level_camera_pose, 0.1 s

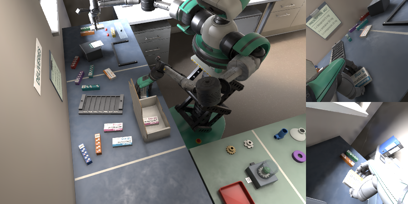R -407 797 1330, 1 100 -1, -41 1 91, 42, tips 15 16 124, 21 73 125, 4 73 125, -12 71 122, -28 90 109. L -48 908 824, 0 100 1, 100 0 3, 42, tips 15 -16 124, 21 -73 125, 4 -73 125, -12 -72 122, -28 -70 109. Base. Camera 922, 1 78 63, 100 -1 0
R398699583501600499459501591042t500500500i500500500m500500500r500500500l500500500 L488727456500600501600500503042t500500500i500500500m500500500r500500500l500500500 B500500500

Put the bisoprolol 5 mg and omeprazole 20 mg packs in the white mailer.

R400696579501600499452501587027t499509499i500497499m500499499r500498500 L488723456500600501600500503027t500491499i500504499m500502500r500501500
